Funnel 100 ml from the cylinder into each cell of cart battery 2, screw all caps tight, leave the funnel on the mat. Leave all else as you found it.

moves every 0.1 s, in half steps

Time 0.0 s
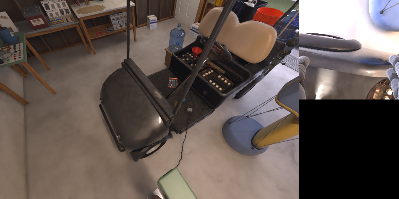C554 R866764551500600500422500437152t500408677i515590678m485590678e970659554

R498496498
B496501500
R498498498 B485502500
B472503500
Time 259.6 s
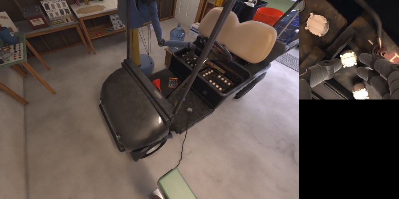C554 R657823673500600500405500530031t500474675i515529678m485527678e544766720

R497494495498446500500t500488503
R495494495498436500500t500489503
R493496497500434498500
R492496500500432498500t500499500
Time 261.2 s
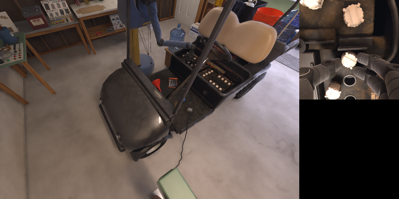C554 R656823672500600500410500456023t500476677i515523678m485519677e540768725

Rt500518493i500486495m500490496
Rt500521491i500483494m500490496
Rt500523490i500480493m500492497
R496494499498504498500t500524489i500479492m500493497
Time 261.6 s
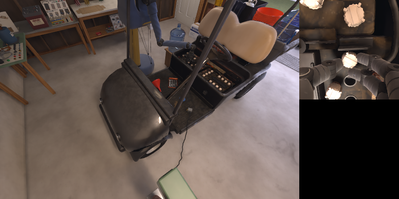C554 R656823672500600500410500456015t500478676i515523678m485508673e540768725

R498494502498524498500t500525489i500478492m500495498
R500494502500544500500m500496499
R502494500502554500500t500523490m500498500
R502494500500556500500t500522491i500479493
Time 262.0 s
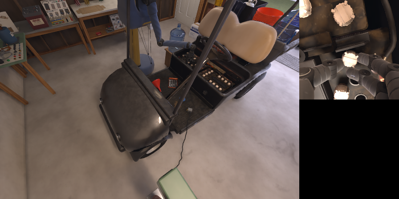C554 R657823673500600500402500481012t500479676i515524678m485505672e541767724

R501494496500536500500t500519492i500481493
R499494494500514500500t500516494i500482494m500502501
Rt500513495i500484495m500503501
Rt500512496i500485496m500504502
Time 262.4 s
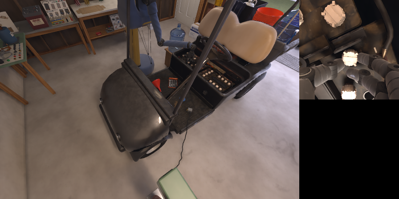C554 R657823673500600500400500495012t500480676i515524678m485506673e542767722

Rt500508497i500489497m500503501
R497492493t500503499i500496499m500499500
Rt500499500i500501500m500498499
R499492494t500499500i500502500m500500499
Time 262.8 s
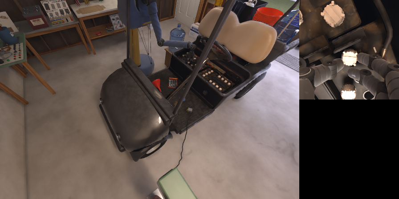C554 R657823673500600500400500496015t500479676i515525678m485507673e542767722

R500490492t500497500i500503500m500502500
R499490494t500497499i500504499m500504500
Rt500489499i500511499m500520503
R498492502t500487500i500507500m500523504
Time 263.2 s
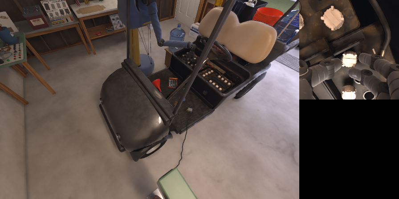C554 R657822672500600500400500497026t500473676i515530678m485512674e542767721

R498490502t500490500i500504500m500520504
R498480500t500497500
R500470502500496500500t500501500m500505501
R498468510500474500500
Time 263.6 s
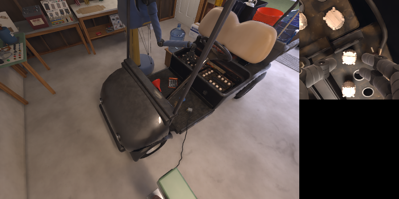C554 R657819672500600500400500496046t500464676i515534678m485532678e541766719

R497474518500446500500
R495482526500426500500
R496488530500416500500
R496492532502412498500e493512546
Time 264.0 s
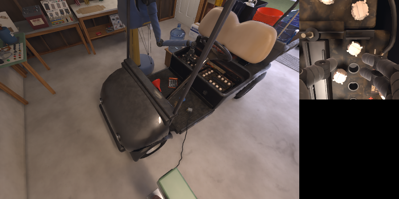C554 R657815678500600499416499446046t500465676i515534678m485533678e538768722

R496492532502410498500e495512550
R494494531500410500500e496508544
R496494530500412500500e497506538
R496498530500416498500
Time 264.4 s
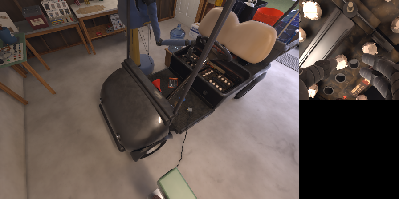C554 R656814685499600500471499404046t500465676i515534678m485533678e536770731

R497498528500424498500
R496496522500442500500
R497496514500460500500
R497498507502480500500
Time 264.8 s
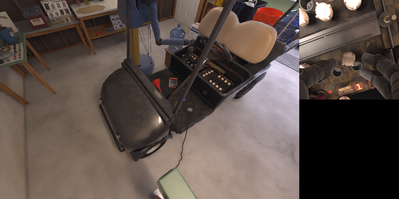C554 R656814689500600499517499402046t500465676i515534678m485533678e536771737

R497498504502494500500
hold
hold
R500512500t500503500i500496500m500497500
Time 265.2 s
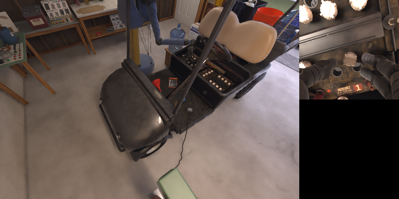C554 R656815690500600500520500402046t500465676i515534678m485533678e536771738

R500526500t500504500i500495500m500496500
R498524502500502500500
R498514502t500504500i500495500m500496500
Rt500504500i500495500m500496500
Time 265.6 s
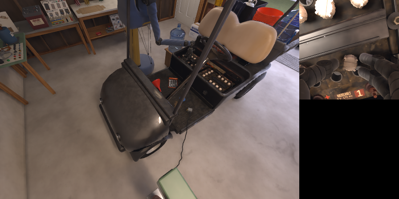C554 R656820690500600500519500402037t500469676i515529678m485529678e535772738

Rt500504500m500496500
Rt500504500i500495500m500496500
Rt500504500i500495500m500496500
Rt500504500m500496500
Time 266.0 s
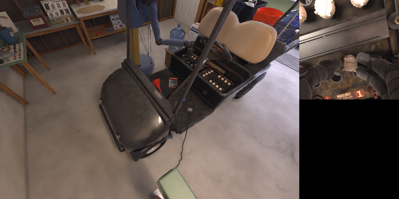C554 R656820690500600500519500402027t500474676i515523678m485524678e535772738

R498496500500498500500t500504500i500495500m500496500
R496488497500488500500t500499500i500495500m500501500
R491480492500472498500t500504499i500497499m500497499
R485482485500444498500t500515495i500490496m500489497
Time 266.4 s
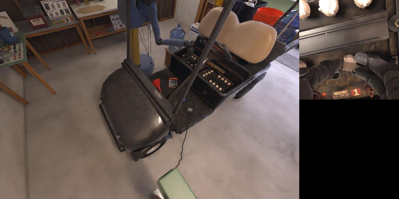C554 R655818689500600500530500405025t500474676i515520678m485523678e535772739

R479488480500420500500t500525490i500483493m500482494
R478494477500412500500t500526488i500481492m500481493
R478500477500416500500t500526489i500480492m500480493
R481502482500434500500t500525489i500479492m500480492
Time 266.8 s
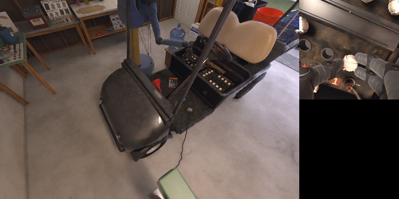C554 R650818684500600500581500441020t500478676i515520678m485522677e536772743

R488502488500456500500
R495500495498478502500
hold
R498496500500500500500
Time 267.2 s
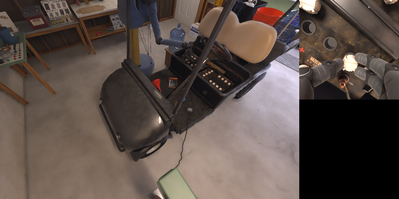C554 R649818682500600499592500460020t500478676i515520678m485521677e536772743

hold
hold
R498502502
R498506502
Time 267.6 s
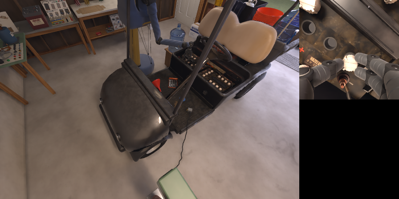C554 R649819682500600500591500459020t500478676i515520678m485521677e536772743

R498510502
R498512500
R498510500
R498508500500504498500
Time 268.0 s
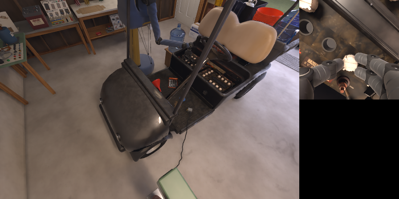C554 R649822682500600500591500459020t500478676i515520678m485521677e535772743

R498504502500530498500
R498502502500558500500
R500502502500570500500
R500502502500572500500
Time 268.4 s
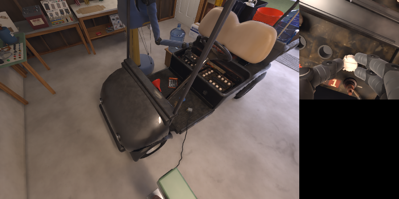C554 R649822683501600500571500430020t500478676i515520678m485521677e533772741

R500502502500572500500
R500502502500572500500
R500502502500572500500
R500502502500572500500
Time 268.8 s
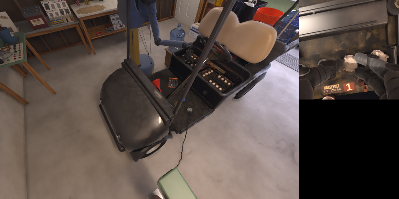C554 R649822683500600500523500403020t500478676i515520678m485521677e531773737

R500500502500570500500
R500500502500570500500
R500500500500572500500e506498491
R500500500502572500500
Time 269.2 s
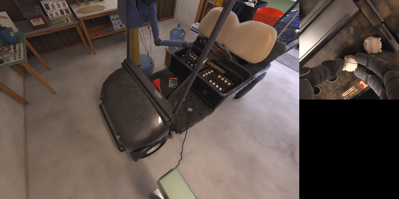C554 R650822683500600499470500405020t500478676i515520678m485521677e531772734

R500500500502572500500
R500500500500568500500
R500500502500544500500
Ri500483493m500478492
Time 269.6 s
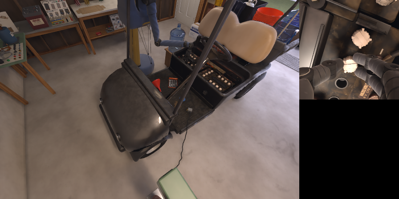C554 R650823682500600500432500426019t500478675i515517677m485522677e531772731

hold
hold
Rt500512496i500492497m500488497
R495498505t500499500i500499500m500499500
